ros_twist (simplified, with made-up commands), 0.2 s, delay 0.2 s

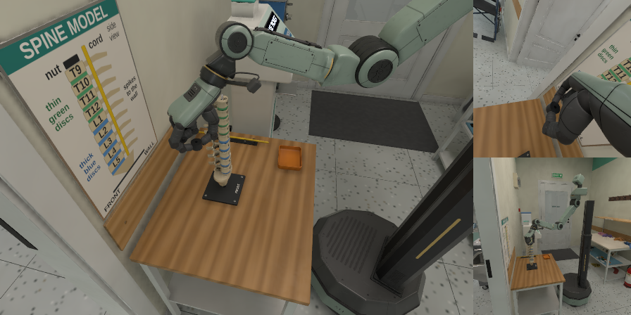R 537 563 382, 0 1 -100, 36 93 1, 10, tips 23 36 128, 23 77 130, 8 54 76, -14 52 68. Base. Camera 164 888 825, 43 -56 -71, -80 -60 -1

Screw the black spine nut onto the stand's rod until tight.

twist: {linear: {x: 0.057, y: -0.158, z: 0.092}, angular: {x: -0.01, y: 0.01, z: 0.73}}
gripper: {position: 0.000}
thumb: {thumb_x: 0.000, thumb_y: 0.000, thumb_z: 0.000}
index: {index_x: 0.000, index_y: 0.000, index_z: 0.000}
middle: {middle_x: 0.000, middle_y: 0.000, middle_z: 0.000}
ring: {ring_x: 0.000, ring_y: 0.000, ring_z: 0.000}
cmd_vel: {linear: {x: 0.000, y: 0.000}, angular: {z: 0.00}}
